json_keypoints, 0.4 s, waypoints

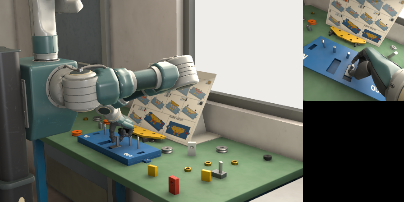R 418 133 56, 2 35 -94, 100 -5 1, 12, tips 15 28 125, 16 66 126, 6 44 70, -10 41 63, -21 39 57. Base. Camera -621 -1182 602, 66 71 -23, 73 -68 -2
{"arm": {"points": [415.0, 90.2, 168.0, 401.9, 133.3, 55.6, 433.7, 131.7, 55.8], "thumb": [15.3, 27.9, 124.7], "index": [15.8, 65.8, 126.0], "middle": [6.4, 43.8, 70.1], "ring": [-9.8, 40.5, 63.2], "little": [-21.3, 39.3, 57.2]}, "base": [0.0, 0.0, 0.000]}

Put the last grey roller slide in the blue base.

{"arm": {"points": [423.9, 53.8, 212.3, 409.8, 91.7, 98.1, 442.1, 92.2, 98.9], "thumb": [15.5, 28.1, 124.7], "index": [15.6, 65.6, 125.9], "middle": [6.4, 43.8, 71.9], "ring": [-9.8, 40.6, 65.6], "little": [-21.4, 39.4, 59.1]}}
